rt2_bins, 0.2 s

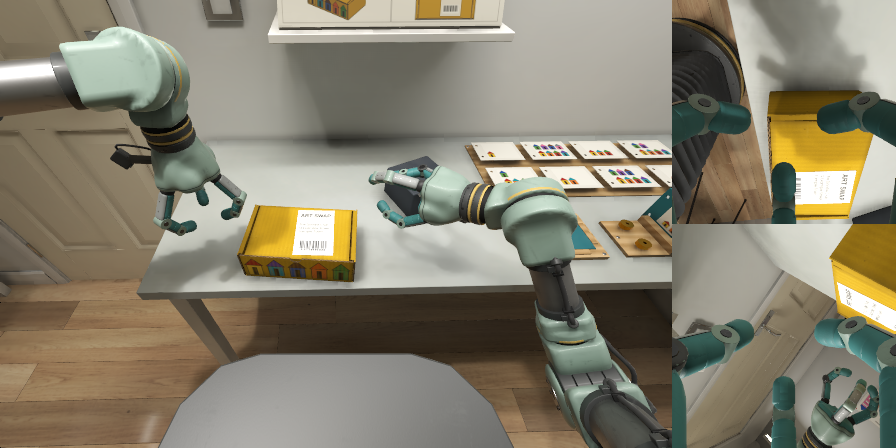R 534 -90 163, 61 71 -34, -78 61 -13, 49, tips 0 -32 147, 28 16 146, -28 16 146. L 471 217 153, 3 0 -100, 90 43 3, 49, tips 0 32 133, 28 -16 133, -28 -16 134. Base. Head 0 47. Camera 105 0 530, 68 0 -73, 0 -100 0

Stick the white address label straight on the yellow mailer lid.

1 128 128 128 128 128 128 167 128 128 128 128 128 128 128 128 128 128 128 128 128 128 128 167 128 128 128 128 128 128 128 128 128 128 128 128 128 128
